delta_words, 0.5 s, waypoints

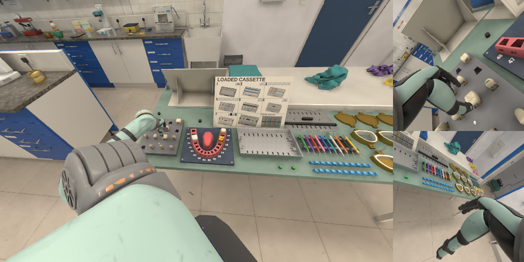R 464 389 -1, 0 100 0, 78 0 62, 81, tips 13 -10 103, 18 89 104, 3 90 105. L -213 565 522, 0 100 0, -8 0 -100, 26, tips 13 -13 104, 13 -66 106, 5 -36 63. Base. Head 52 45. Camera 1430, -4 74 68, 100 5 0

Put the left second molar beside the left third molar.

R right 0 L left 3 down 40 cw 1t500500500i500500500m500500500 B500500500 E500500
